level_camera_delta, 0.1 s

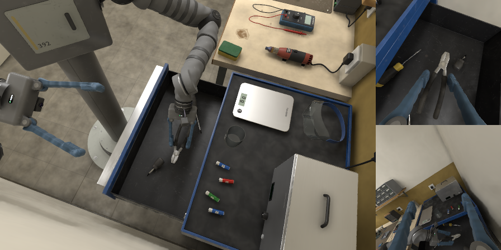R -196 438 218, 96 17 -22, -27 39 -88, 124. L -12 873 336, -7 85 -52, -99 -1 12, 49. Camera 1707, 2 90 43, 100 -2 0

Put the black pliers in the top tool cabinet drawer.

R500500500 L500539500500500500490
